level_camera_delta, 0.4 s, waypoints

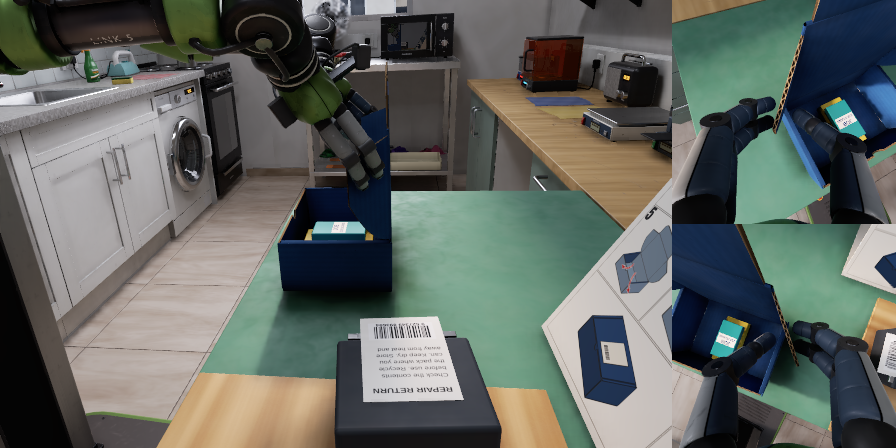R 23 171 583, 50 85 16, 33 -1 -95, 18, tips 0 -18 145, 12 18 146, -12 17 147. L 47 191 844, 58 71 -40, -58 1 -81, 19, tips 0 18 145, 12 -18 146, -12 -17 146. Base. Camera 351, -2 38 92, 100 5 0

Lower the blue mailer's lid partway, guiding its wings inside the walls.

R494501509501515500482t500510496i500493498m500492497 L491501491500484500488t500491498i500507499m500507499 B500500500
